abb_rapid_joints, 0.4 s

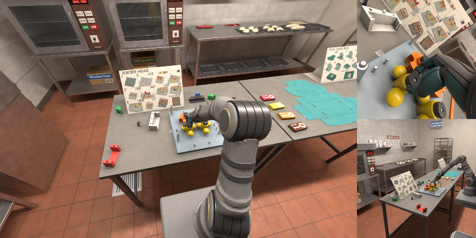R joints 20 24 14 115 22 7 -34, 529 -28 93, 0 0 -100, 100 7 0, 24, tips 12 20 104, 18 57 106, 3 57 105. Torso joints 591. Base. Head -12 47. Camera 18 143 713, 67 -14 -73, -20 -98 0
MoveAbsJ [19.7,23.9,13.5,114.6,22.1,6.6,-34.5], vmax, fine, tool0;
g_MoveTo 24.0;
Set_thumb [11.8,20.2,103.8];
Set_index [17.9,56.7,105.6];
Set_middle [3.2,56.9,105.1];
Set_torso [591.1];
Set_base [0.0,0.0,0.0];
Set_head [-11.5,46.9];

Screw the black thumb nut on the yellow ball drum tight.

MoveAbsJ [-36.3,29.2,-40.7,114.9,13.4,8.9,15.4], vmax, fine, tool0;
g_MoveTo 9.3;
Set_thumb [15.1,31.8,100.9];
Set_index [16.9,46.2,102.6];
Set_middle [3.5,51.6,103.7];
Set_base [-0.1,0.0,0.0];
